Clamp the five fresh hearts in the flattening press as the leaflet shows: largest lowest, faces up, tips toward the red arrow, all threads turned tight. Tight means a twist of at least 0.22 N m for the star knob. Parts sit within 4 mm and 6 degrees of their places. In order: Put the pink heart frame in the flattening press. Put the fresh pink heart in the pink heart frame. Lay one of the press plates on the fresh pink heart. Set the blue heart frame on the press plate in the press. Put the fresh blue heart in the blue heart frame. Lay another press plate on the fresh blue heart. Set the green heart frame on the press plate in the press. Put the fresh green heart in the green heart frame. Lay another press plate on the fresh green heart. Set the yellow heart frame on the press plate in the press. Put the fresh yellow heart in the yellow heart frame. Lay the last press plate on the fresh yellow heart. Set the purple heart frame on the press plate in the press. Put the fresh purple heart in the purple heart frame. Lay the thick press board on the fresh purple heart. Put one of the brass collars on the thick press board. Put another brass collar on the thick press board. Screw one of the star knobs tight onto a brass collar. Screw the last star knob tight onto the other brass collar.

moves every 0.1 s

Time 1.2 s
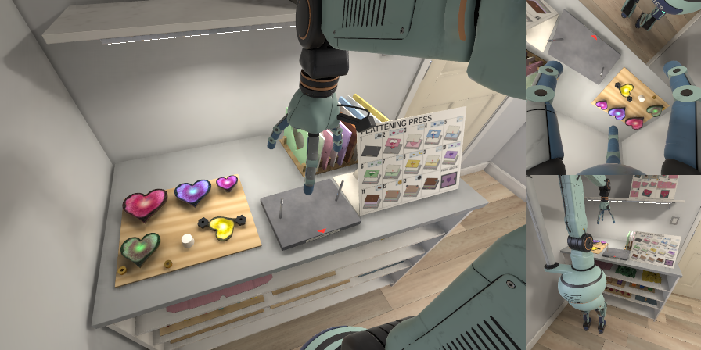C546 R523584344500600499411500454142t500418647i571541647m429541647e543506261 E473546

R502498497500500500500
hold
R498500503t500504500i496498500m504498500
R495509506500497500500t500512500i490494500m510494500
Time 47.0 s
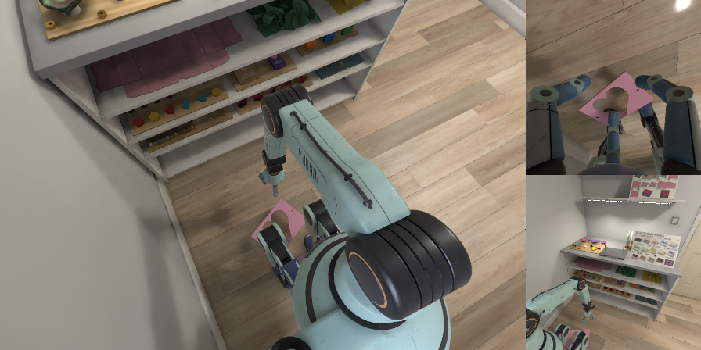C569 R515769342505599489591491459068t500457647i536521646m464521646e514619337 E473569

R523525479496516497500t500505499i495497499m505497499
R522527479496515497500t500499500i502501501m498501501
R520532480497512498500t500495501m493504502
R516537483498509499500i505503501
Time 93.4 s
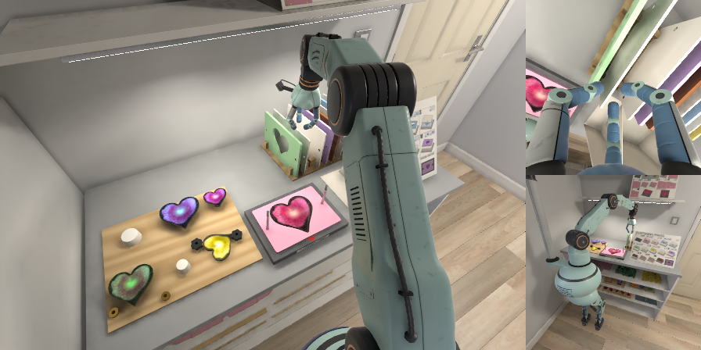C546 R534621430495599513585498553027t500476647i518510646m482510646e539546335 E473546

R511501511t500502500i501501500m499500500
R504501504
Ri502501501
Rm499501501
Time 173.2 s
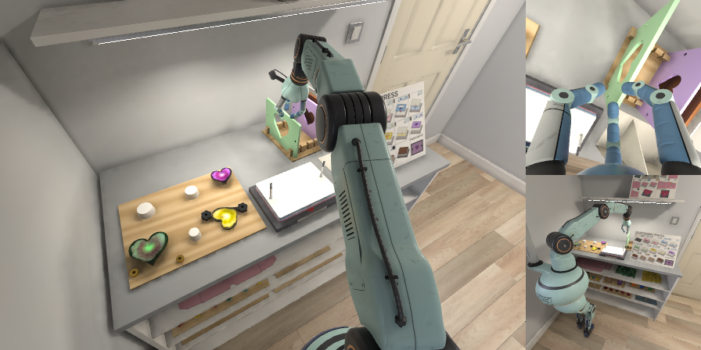C546 R523622447484595527586500551028t500478646i519511647m481511647e538562344 E473546

B521478499
B514486499
B506494500
hold
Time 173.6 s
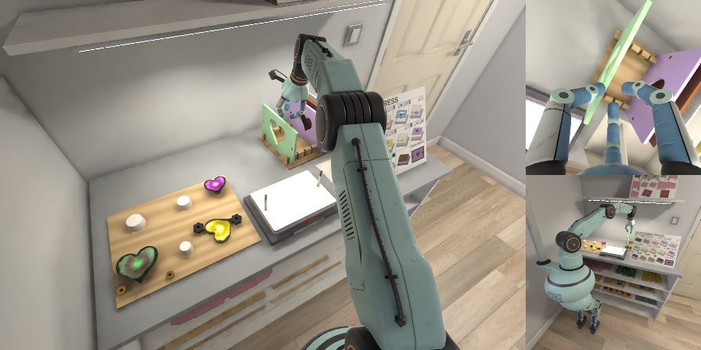C547 R523622447484595527586500551028t500478646i519511647m481511647e538562343 E473546

hold
hold
hold
hold
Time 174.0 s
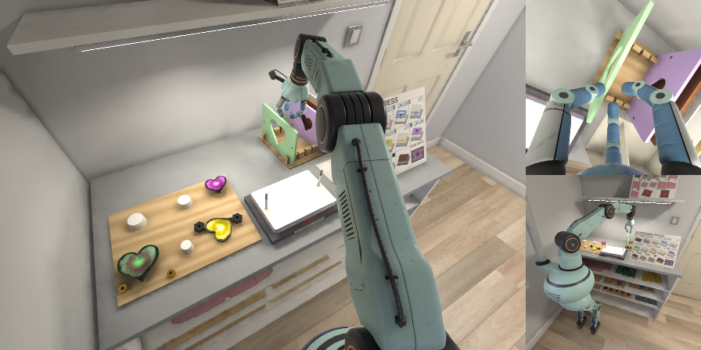C546 R523621448484595527586500551028t500478646i519511647m481511647e538562344 E473546

hold
hold
R498507502
R496515503499499500500
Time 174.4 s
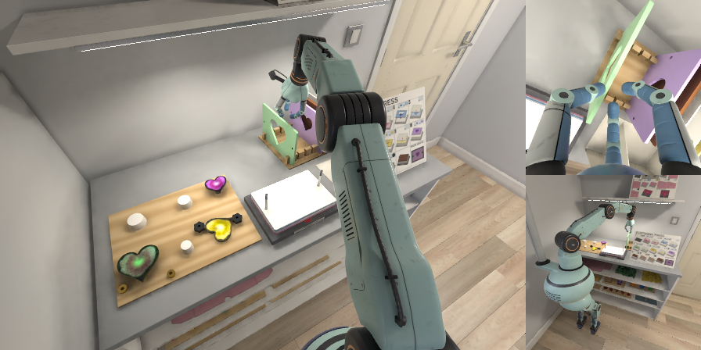C546 R522622448484595527586500551028t500478646i519511647m481511647e538563344 E473546

R496520504
R497521504
R498518504
R499516503
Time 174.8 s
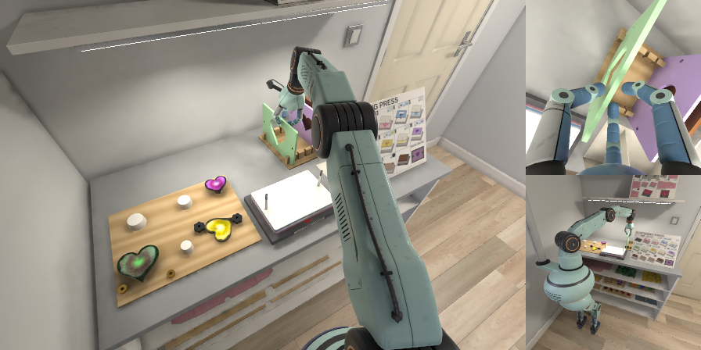C546 R521631449484595526586500552028t500478646i519511647m481511647e537569347 E473546

R499509502
hold
R500500500
hold
hold
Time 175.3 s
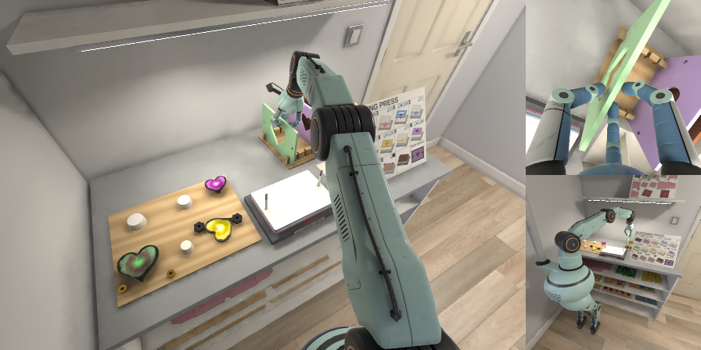C546 R521634450484595526586500552028t500478646i519511647m481511647e537570347 E473546

hold
Rt500504500i495497500m505498500
hold
Rt500504501i495497500m505497500
Rt500504500i494497499m505497499
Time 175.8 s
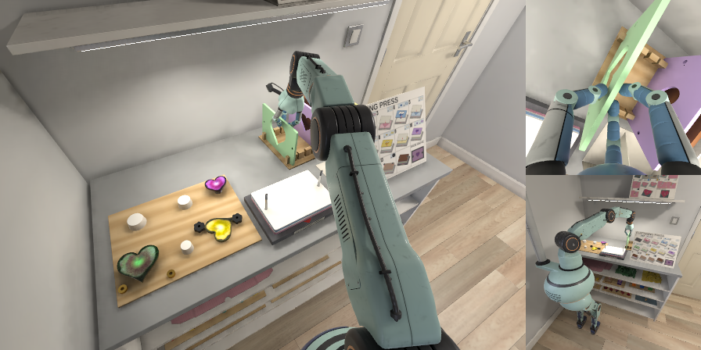C546 R521634450484595526586500552019t500482647i515509647m485509647e537570347 E473546

Rt500505500i495497500m505497500
Rt500506500i495497500
Rt500503500i495497500m504498500
Rt500500499i494496499m500499499
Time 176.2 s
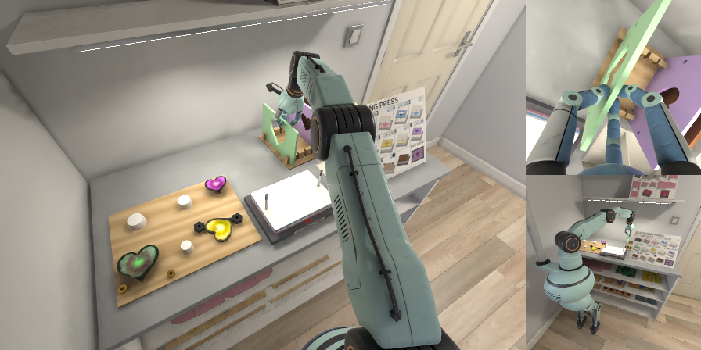C546 R521633450484595526586500552010t500486648i510507648m489507647e537570347 E473546

Rt500503499i497498499m502498499
Rt500514494i486491491m513491492
Rt500524487i475485479m525485481
Rt500529482i469480471m531481473
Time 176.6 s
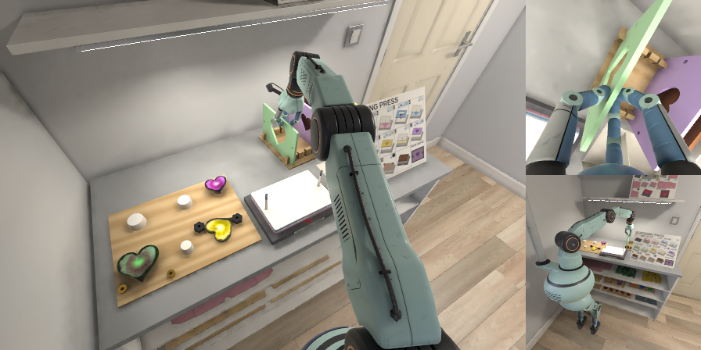C546 R521634450484595526586500552003t500488647i505506645m493506645e537570347 E473546

Ri473480473m528482475
Rt500527482
R501493499i474481475m527482476
R502482497
R503472495
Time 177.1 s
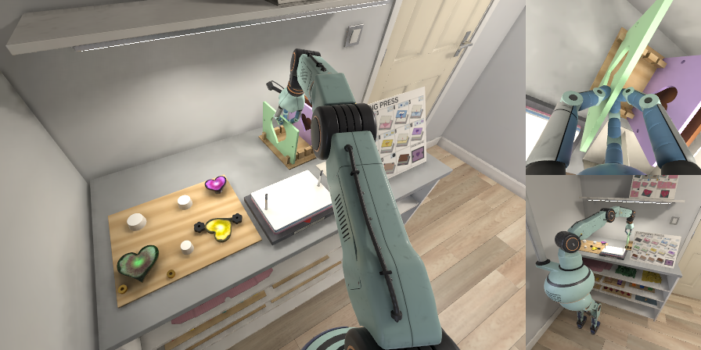C546 R521631449484595526586500552002t500488646i505506645m494506645e537568346 E473546

R504467494
R506465491499501503500
R508463485497502507500t500527482i475480475m528482475
R511472478494503513500i473481474m527482475
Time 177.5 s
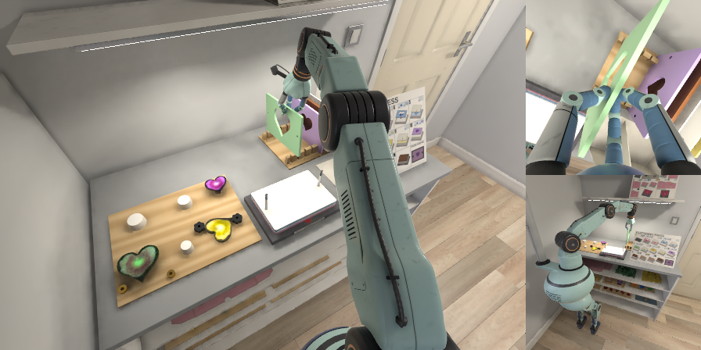C546 R523616445480595525586506550002t500488646i505506645m494506645e540560343 E473546

R515487471492504518500
R517498465491504521500
R517500459491505523500
R517501453492505524500
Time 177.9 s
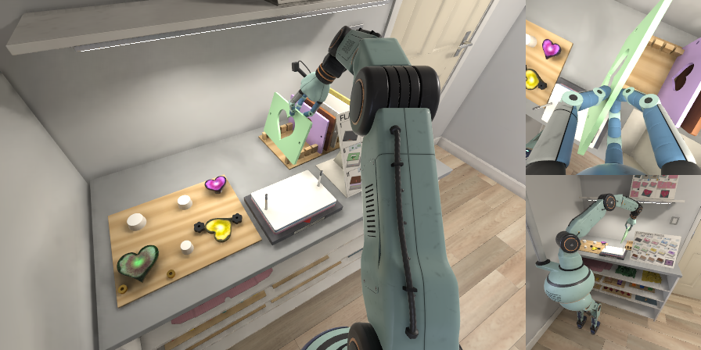C546 R529612432457589517584533543002t500488646i504506645m494506645e549545334 E473546

R517501450492505524500
R518501446492505524500
R518502444492504524500
R518503443493504524500
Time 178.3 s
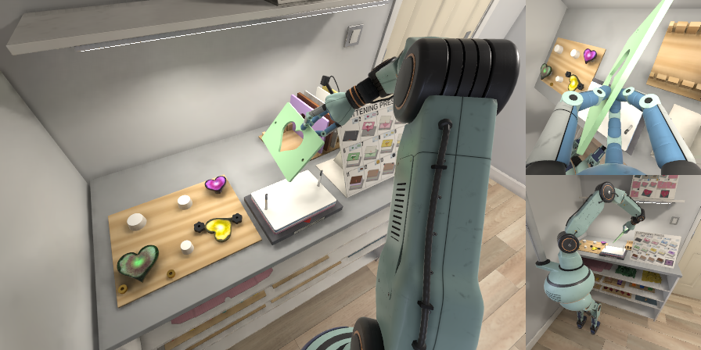C546 R535612410430570513570564531002t500488646i504506645m494506645e559534324 E473546

R517504444493504524500
R516507444493504524500
R515512444493504524500
R513518447494504524500
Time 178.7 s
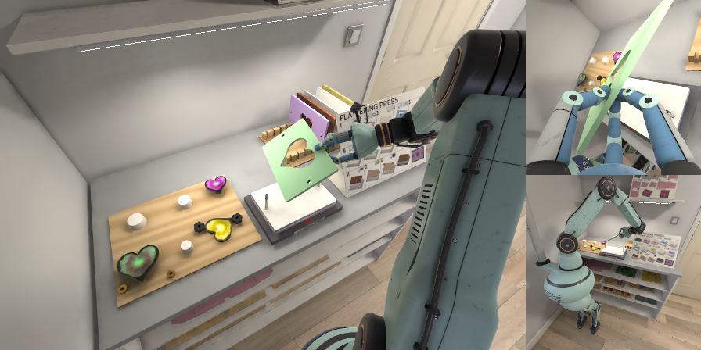C546 R542614382409539514541589518002t500488646i504506645m494506645e568531318 E473546

R511524451494504525500
R508532456495504525500
R505542461496504525500
R503543469497504522500
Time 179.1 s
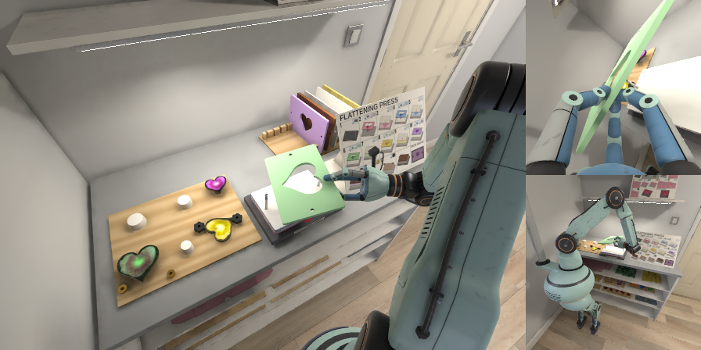C546 R546627363402505519508599510002t500488646i504506645m494506645e582545325 E473546

R502536477497503517500
R501522486498501510500
R499509493500500505500
R499502498
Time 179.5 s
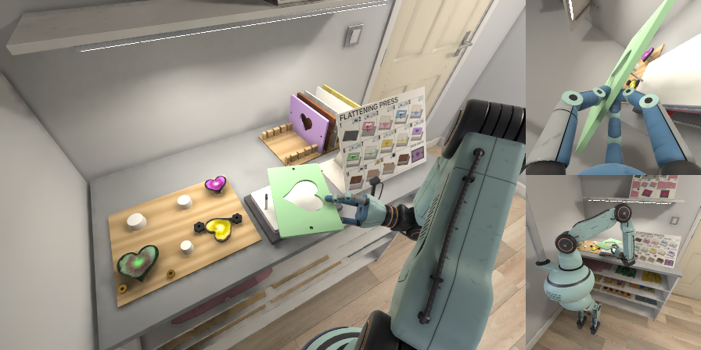C546 R546637357403489523491599508002t500488646i504506645m494506645e590559330 E473546

hold
hold
R500504500498502500500
R500509501496504500500
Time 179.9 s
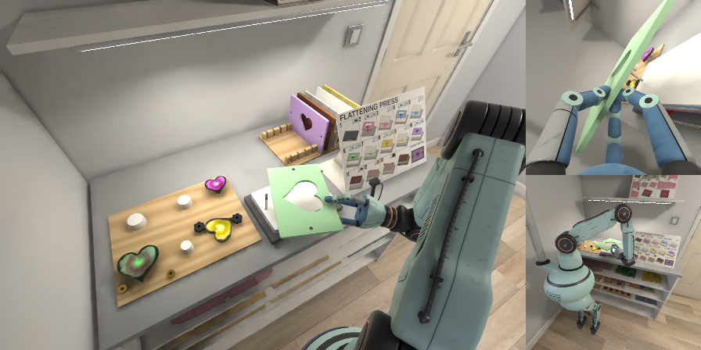C546 R546638357403490524491599507002t500488646i504506645m495506644e590560330 E473546

R500517501497504501500
R499525500
R500528500
R500528500
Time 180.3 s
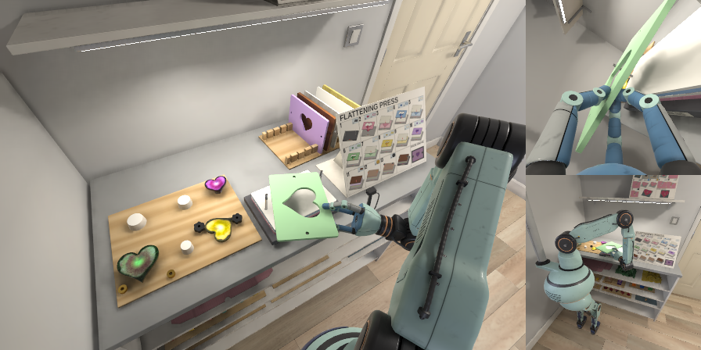C546 R546648357404490527491599504002t500488646i504506645m495506644e593568333 E473546

R500525500
R500522500
R500516500
R500511500
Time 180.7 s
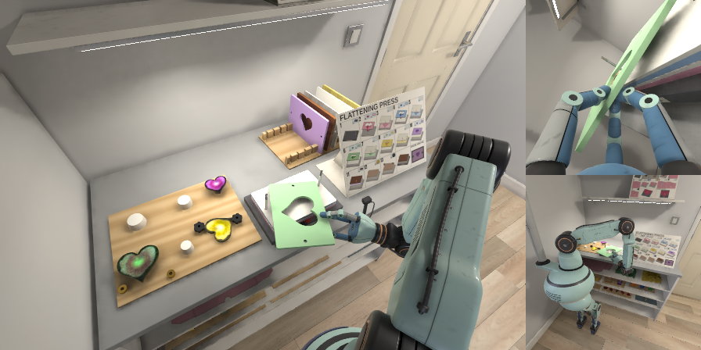C546 R546657357404490527491599504002t500488646i504506645m494506644e594578335 E473546

R500508499
R500507499
R500504500
hold
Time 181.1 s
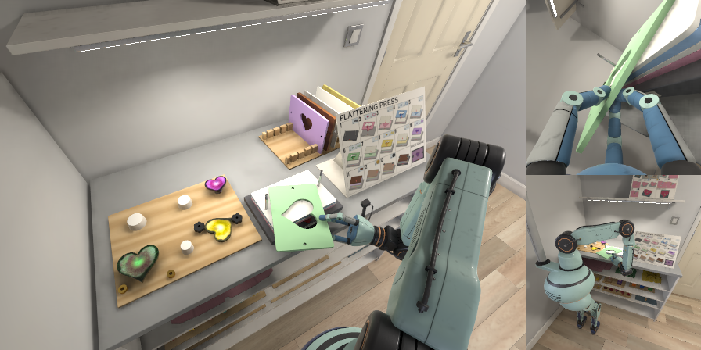C546 R546660357404490527491599504002t500488646i504506645m495506644e595581336 E473546

hold
R500500500500500500500t500521488i478485482m521485483
R501501500t500508496i492494495m508495495
Rt500499500i501500500m499500500
R502500500t500497500i503502500m497502500
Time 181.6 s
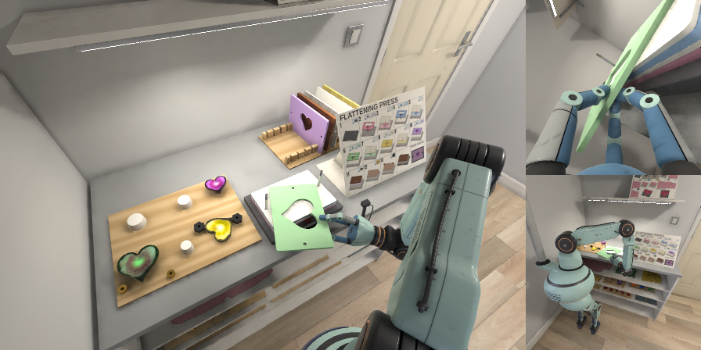C546 R547661357404490527491600504005t500486647i506507646m493507645e595581336 E473546

R502501501t500495500i504502500m496502500
Rt500490499i511504500m491504500
R501501500m491503501
Rt500496500i509503501m492503502
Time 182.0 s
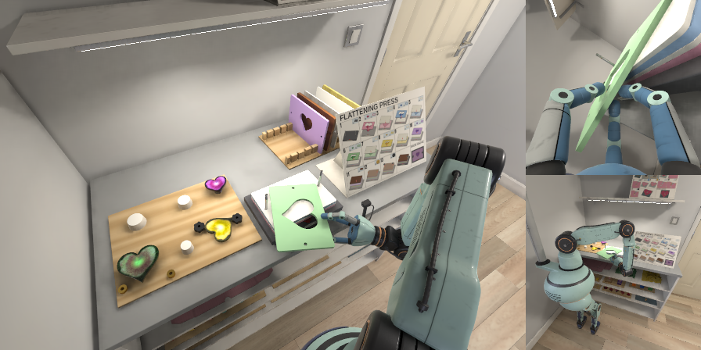C546 R547661357404490527491599504023t500477646i515510646m485510645e595581336 E473546

R501500500i505501501
Rm497501501
Rm498500500
Ri501500500
R501500500t500495500i506503500m494503500
R508500502t500483500i516509500m484509500
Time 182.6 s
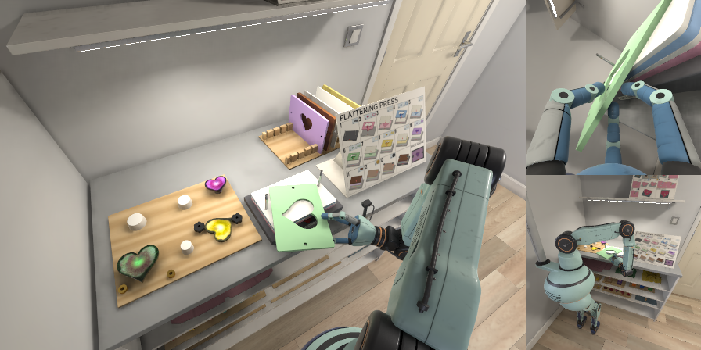C546 R548661357404490527491599504029t500477647i519511646m480511646e595581336 E473546

R517500503t500472500i528516500m475514500
R522498502t500468500i539523498m471516500
R524494500i539524497
R525488496501500499500i534519494
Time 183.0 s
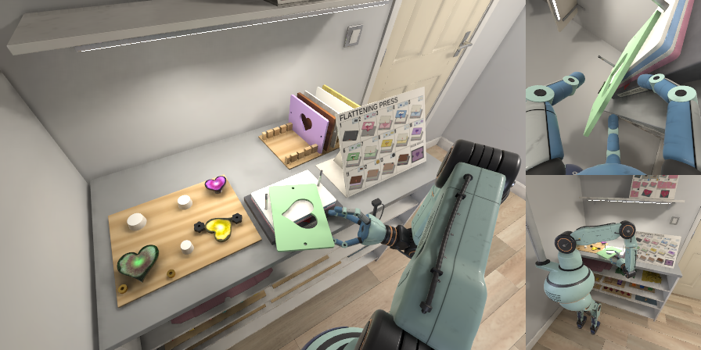C546 R556660358404490528491599504092t500444647i545526646m452527647e600581332 E473546

R523482490502499496500i526516493
R514469482503496491500i515510495
R504457475505492486500i493496503
R496451471509489481500i485491506
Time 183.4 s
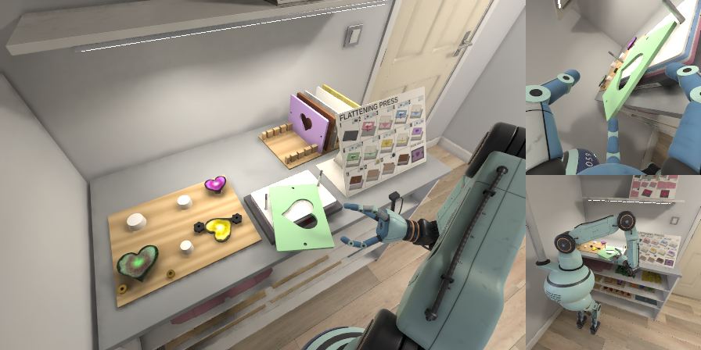C546 R563650352403498524500600508117t500441647i570541641m448530647e601563324 E473546

R492451470512485479500i483490505
R490458473515481479500
R488468479517478481500i495497501
R487476484518475482500
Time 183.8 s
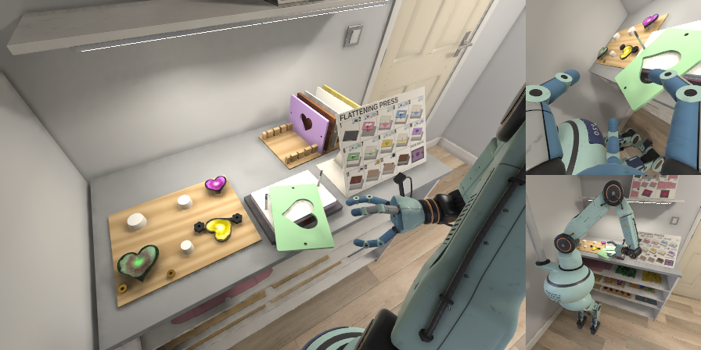C546 R559631339404526505526591531105t500440647i553531646m448530647e586535312 E473546

R487482487518474483500
R486486489518474484500
R486488490519474485500
R485490491519474485500
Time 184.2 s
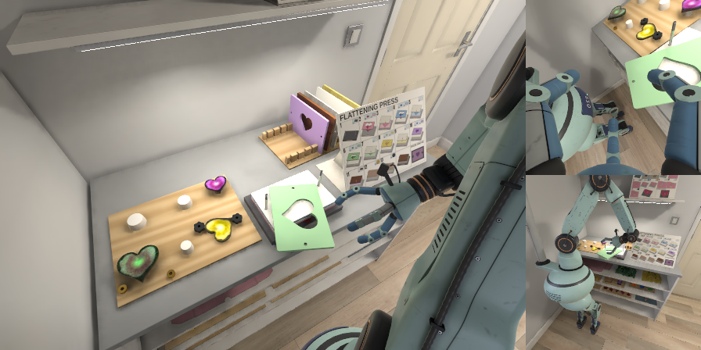C546 R553624332419555479527567569104t500440647i552530647m448530647e569521304 E473546

R483493492518475484500
R481497495518475484500
R479501497518475485500
R477506501518475485500
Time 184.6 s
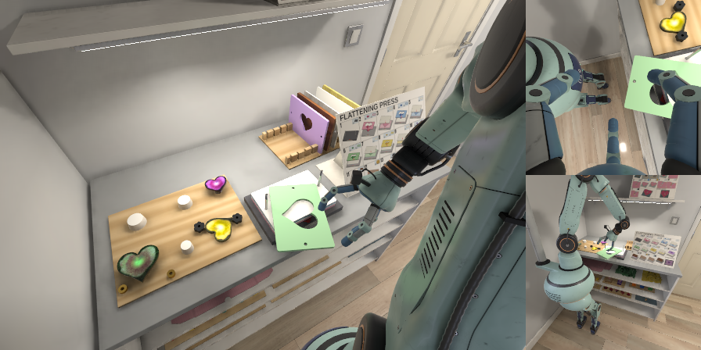C546 R546624329446579471508539592104t500440647i552530647m448530647e552513292 E473546

R474511505518476484500
R469520511518476484500
R466528515518476484500
R464534519518476484500
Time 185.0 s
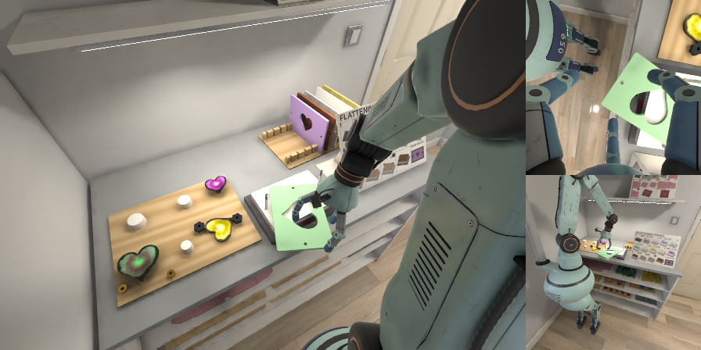C546 R534633333477595480478515597104t500440647i552530647m448530647e542510286 E473546

R464535520518477485500
R469529517515481489500
R478521512510487492500
R489512506505494496500
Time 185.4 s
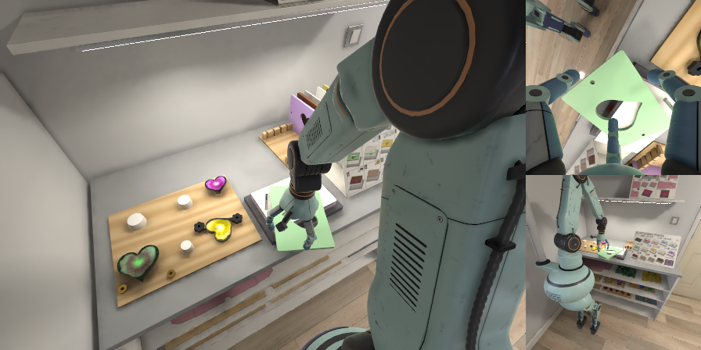C546 R521646341499600498452502588104t500440647i552530647m448530647e534513292 E473546

hold
hold
hold
hold
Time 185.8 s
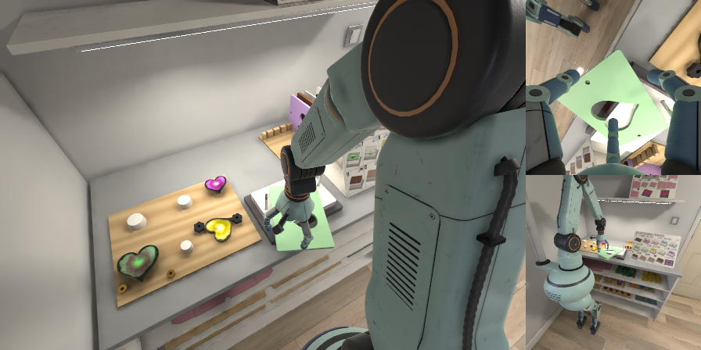C546 R520647342500600499451500587104t500440647i552530647m448530647e533513293 E473546

hold
R503510498501499500500
R505520496
R504521496
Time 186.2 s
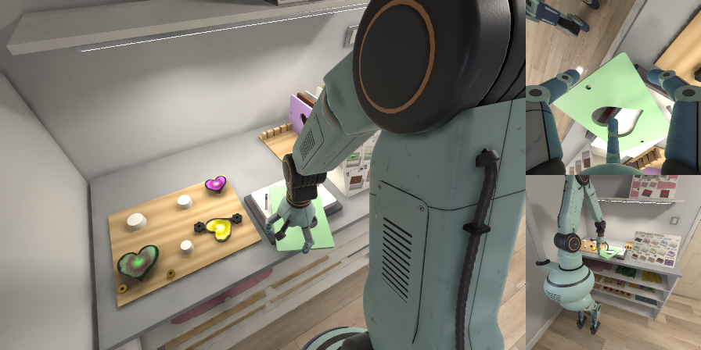C546 R522652341500600500450500587104t500440647i552530647m448530647e533515296 E473546

R502517498
R501515498
R501513499
R500507500
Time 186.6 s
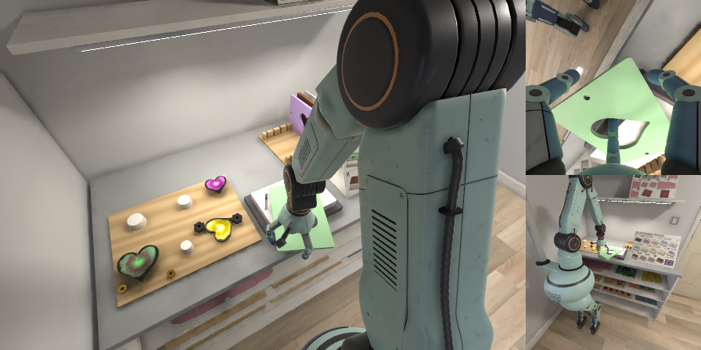C546 R522658340500600500450500587104t500440647i552530647m448530647e531518302 E473546

R500502500
hold
R500500500
Rt500503500i496498500m504498500
hold
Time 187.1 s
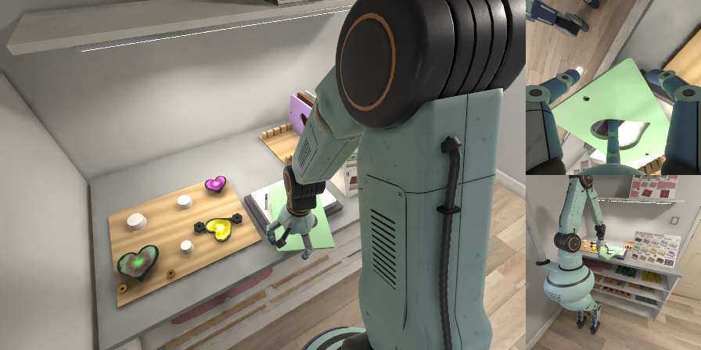C546 R522659340500600500450500587103t500441647i552530647m448529647e531518302 E473546

Ri496498500m504498500
Rt500502500i496498500m505498500
Rt500502500i496497500m504498500
Rt500503500i500499500m504498500
Rt500503500i501500500m500501500
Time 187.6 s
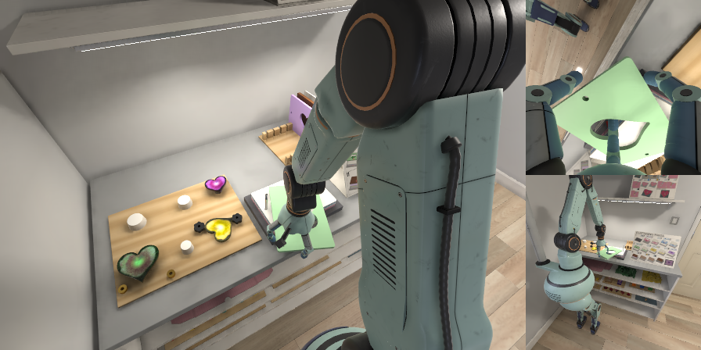C546 R522659340500600500450500587094t500445647i548527647m453527647e531518302 E473546

Rt500503500m500501500
Rt500503500i500501500
Rt500503500
Rt500503500
Rt500504500
Rt500504500
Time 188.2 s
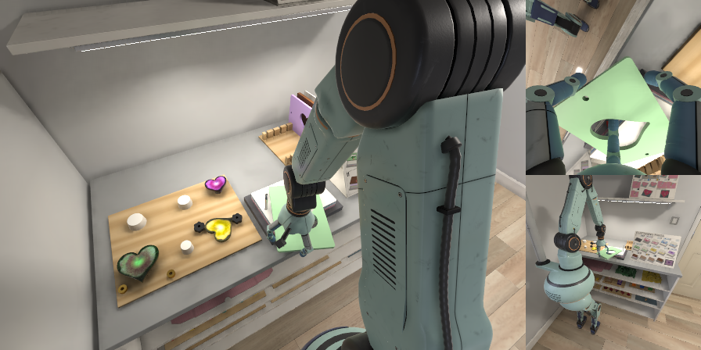C546 R522659340500600500450500587091t500450647i549528647m453528647e531518302 E473546

Rt500504500
Rt500505500
Rt500500499m500499500
Rt500510498i485491499m515491499
Rt500521495i471483495m530483494
Rt500530492i461477489m539477488
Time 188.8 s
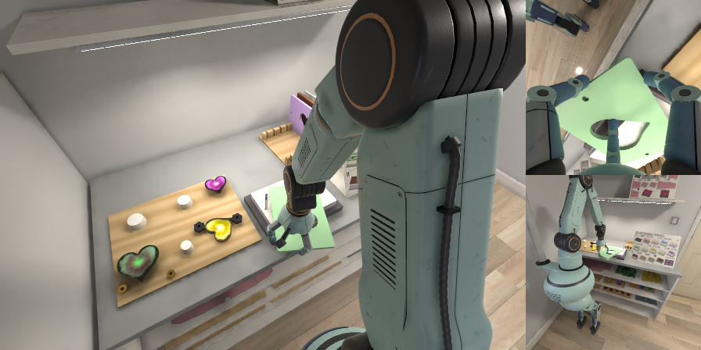C546 R522659340500600500450500587085t500455646i546526647m454526647e531518302 E473546

Ri462479489
R500498500500499500500i463480489
R500488500m539478488
R500476500
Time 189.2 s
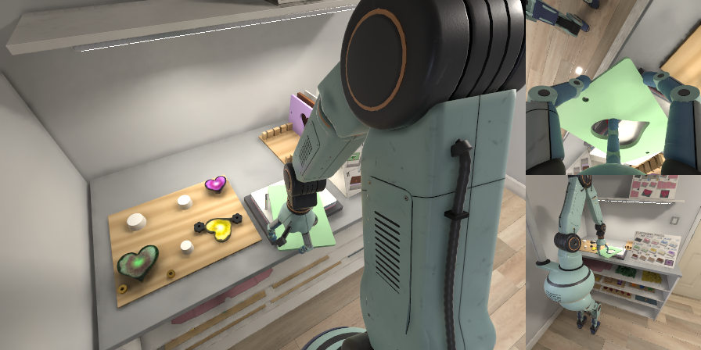C546 R522655340500600500450500586083t500456646i546525647m454526647e532517300 E473546

R500469500i463481489
R500465500
R501464501501499499500
R503467503501496499500
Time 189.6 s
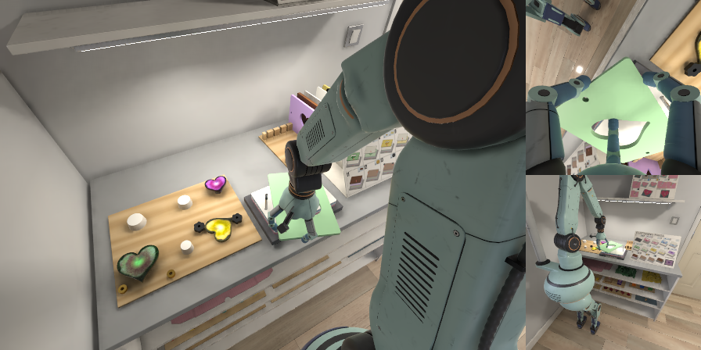C546 R522642340500600500449500586083t500456646i546526647m454526647e535511288 E473546

R506474511501489500500
R511483518500482500500
R514492522500477499500
R515497524501474499500
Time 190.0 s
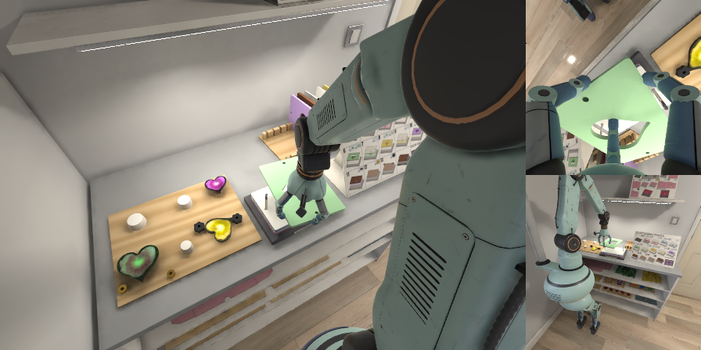C546 R527634348500600500426500567083t500456646i546526647m454526647e537511286 E473546

R516499525501473500500i462482489
R516499525501473500500
R515499525502473499500
R515500524502473499500
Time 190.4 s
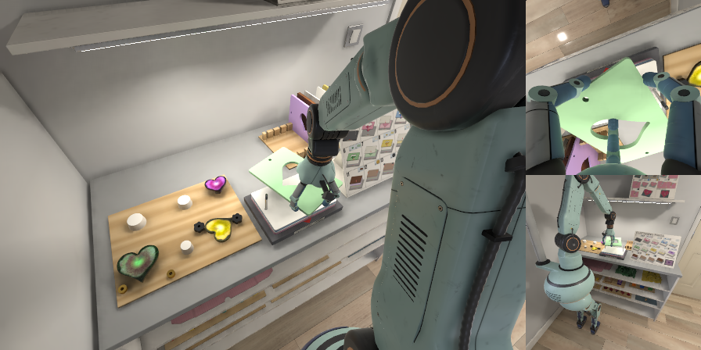C546 R534634359500600500405500531083t500456646i545526647m454526647e538513293 E473546

R515500524501473500500
R515499524501473500500
R515499523502473500500
R514499523502473500500
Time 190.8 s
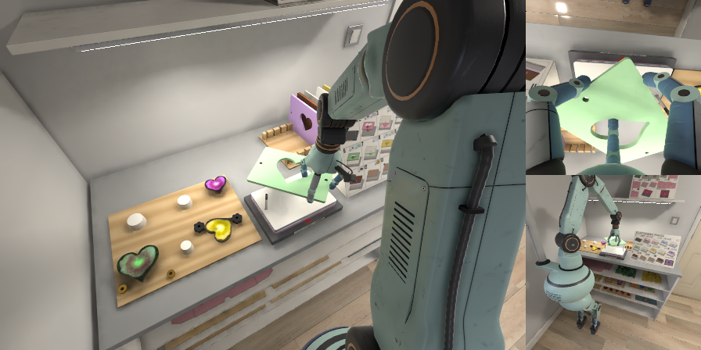C546 R541634370499600500401499490083t500456646i545526647m454526647e540517301 E473546

R514499522501474500500
R513499521501473500500
R512499519501473500500
R510499516501474500500
